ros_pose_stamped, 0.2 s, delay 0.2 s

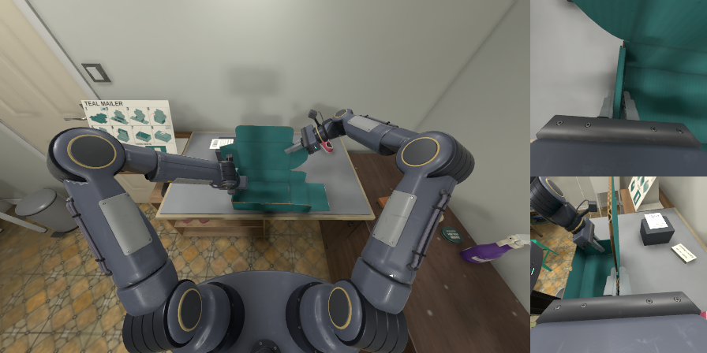R 585 -92 1107, 0 82 -57, 100 -2 -2, 2. L 508 124 954, 42 -1 -91, -1 -100 1, 15. Base. Head 0 50. Camera 50 0 1586, 64 0 -77, 0 -100 0
right_pose: {position: {x: 0.5850, y: -0.0919, z: 1.1065}, orientation: {x: -0.637, y: -0.617, z: -0.322, w: 0.331}}
right_gripper: {position: 0.0025}
left_pose: {position: {x: 0.5082, y: 0.1240, z: 0.9536}, orientation: {x: 0.976, y: -0.002, z: 0.216, w: 0.005}}
left_gripper: {position: 0.0149}
base: {forward: 0.0000, left: 0.0000, turn_left: 0.000}
head: {pan: 0.000, tilt: 0.879}

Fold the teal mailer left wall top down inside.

right_pose: {position: {x: 0.5836, y: -0.0908, z: 1.1045}, orientation: {x: -0.635, y: -0.622, z: -0.316, w: 0.332}}
right_gripper: {position: 0.0001}
left_pose: {position: {x: 0.5101, y: 0.1228, z: 0.9557}, orientation: {x: 0.976, y: 0.001, z: 0.219, w: -0.001}}
left_gripper: {position: 0.0068}
base: {forward: -0.0002, left: 0.0000, turn_left: 0.000}
